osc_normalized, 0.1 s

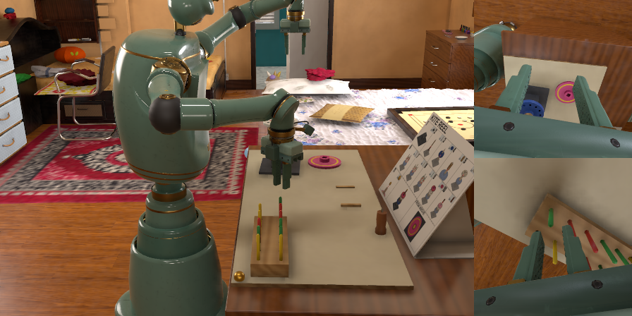R 401 -444 160, 1 1 -100, 71 -71 0, 24. L 462 344 374, 1 0 -100, 99 -11 1, 52. Base. Camera 382 -1775 730, -7 93 -35, 100 6 -3

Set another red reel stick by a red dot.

[-0.006, -0.072, -0.024, 0.000, 0.000, 0.000, 0.52, 0.000, 0.000, 0.000, 0.000, 0.000, 0.000, 0.06, 0.000, 0.000, 0.000]
